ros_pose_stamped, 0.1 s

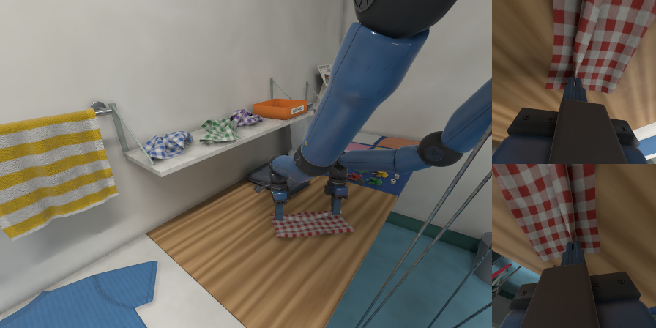R 486 -40 811, -12 6 -99, 97 -21 -13, 2. L 539 192 810, -13 6 -99, -97 22 14, 2. Base. Camera -195 499 1408, 89 -22 -41, -27 -96 -6
right_pose: {position: {x: 0.4858, y: -0.0399, z: 0.8108}, orientation: {x: -0.779, y: -0.624, z: 0.031, w: 0.061}}
right_gripper: {position: 0.0024}
left_pose: {position: {x: 0.5386, y: 0.1922, z: 0.8104}, orientation: {x: 0.623, y: -0.779, z: -0.061, w: 0.032}}
left_gripper: {position: 0.0024}
base: {forward: 0.0000, left: 0.0000, turn_left: 0.000}

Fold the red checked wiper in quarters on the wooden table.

right_pose: {position: {x: 0.4890, y: -0.0408, z: 0.8060}, orientation: {x: -0.781, y: -0.621, z: 0.032, w: 0.063}}
right_gripper: {position: 0.0001}
left_pose: {position: {x: 0.5419, y: 0.1916, z: 0.8058}, orientation: {x: 0.623, y: -0.779, z: -0.063, w: 0.035}}
left_gripper: {position: 0.0000}
